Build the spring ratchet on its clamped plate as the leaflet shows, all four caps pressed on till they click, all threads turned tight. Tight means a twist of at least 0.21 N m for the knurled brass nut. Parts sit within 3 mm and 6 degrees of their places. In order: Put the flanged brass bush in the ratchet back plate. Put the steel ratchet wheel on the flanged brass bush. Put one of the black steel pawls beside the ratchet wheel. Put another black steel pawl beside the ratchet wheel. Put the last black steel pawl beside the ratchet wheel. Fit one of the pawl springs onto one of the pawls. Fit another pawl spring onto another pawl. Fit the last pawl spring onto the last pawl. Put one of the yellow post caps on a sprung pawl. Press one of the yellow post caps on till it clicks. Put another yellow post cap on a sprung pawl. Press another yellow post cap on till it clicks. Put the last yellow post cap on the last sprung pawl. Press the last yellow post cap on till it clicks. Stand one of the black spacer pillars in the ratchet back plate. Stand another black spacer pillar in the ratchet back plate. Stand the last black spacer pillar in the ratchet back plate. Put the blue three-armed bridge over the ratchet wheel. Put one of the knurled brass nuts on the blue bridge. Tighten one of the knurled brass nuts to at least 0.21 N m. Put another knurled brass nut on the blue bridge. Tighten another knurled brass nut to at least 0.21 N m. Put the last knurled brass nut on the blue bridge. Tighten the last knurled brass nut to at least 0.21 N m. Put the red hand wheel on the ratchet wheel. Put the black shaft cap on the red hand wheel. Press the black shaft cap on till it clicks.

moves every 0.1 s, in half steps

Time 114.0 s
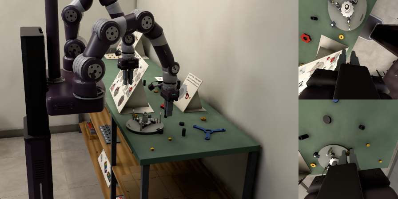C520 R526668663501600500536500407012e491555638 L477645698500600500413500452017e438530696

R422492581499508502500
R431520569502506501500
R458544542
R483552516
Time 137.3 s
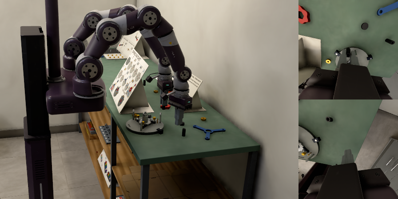C520 R538663623500600501570501428000e499549615 L523668690501600501527500404015e477557692

R531498467496514499500 L474460426499494502500
R510498488 L483496453498496501500
L490514478
R499498502 L495516494
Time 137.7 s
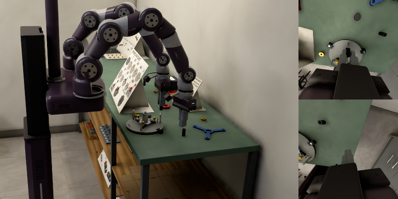C520 R542664618500600499565500424000e501550613 L520664679500600500530500405015e474554686

R498498501501500498500 L498510499
hold
hold
hold
hold
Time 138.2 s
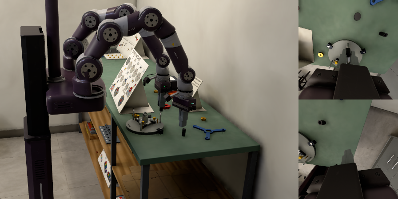C520 R542664618501600500565499424000e501550613 L520666679500600500530500405015e475555686

hold
hold
R498498501 L498498501
R499498504 L497498503
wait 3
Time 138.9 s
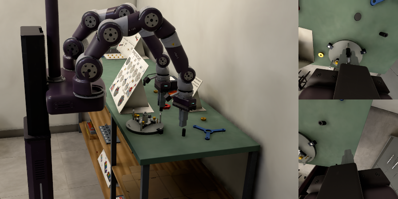C520 R542664619500600500565499424000e501550613 L520666679500600500530500405015e475555686

L496502499
L494506498
L496512501
L498516501
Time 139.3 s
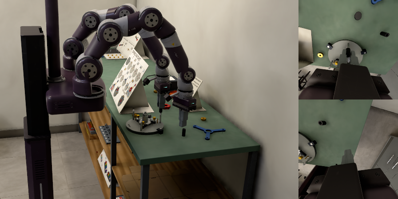C520 R542664619501600500565499424000e501550613 L520668679499600500530500405015e475556685

L498528501
L498540499
L498552501
L498554501
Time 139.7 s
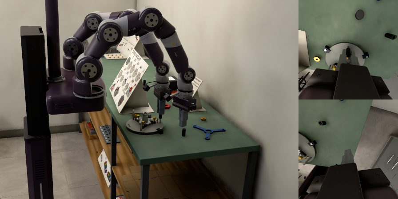C520 R542664619501600500565499424000e501550613 L520677679499600500530500405015e478562685

L498542501
L498526499
L498512501
hold
